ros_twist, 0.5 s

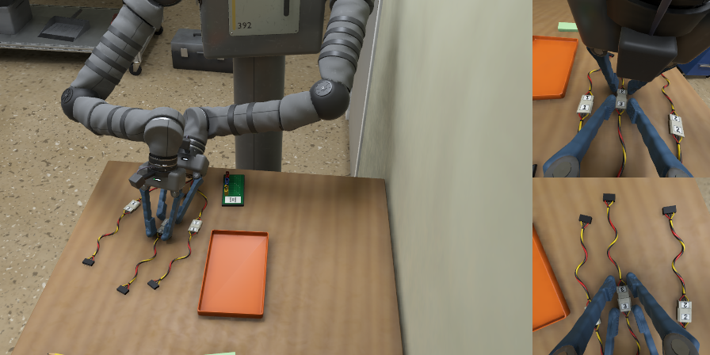R 488 -293 17, 29 -14 -95, -43 -90 0, 21. L 437 -269 19, 77 -36 -53, -43 -91 0, 23. Camera 1490 -183 971, -77 11 -63, 13 99 1

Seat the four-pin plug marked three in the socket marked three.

right_twist: {linear: {x: -0.011, y: 0.007, z: -0.005}, angular: {x: 0.00, y: 0.02, z: 0.02}}
right_gripper: {position: 0.012}
left_twist: {linear: {x: 0.008, y: 0.000, z: 0.000}, angular: {x: 0.00, y: 0.00, z: 0.00}}
left_gripper: {position: 0.013}
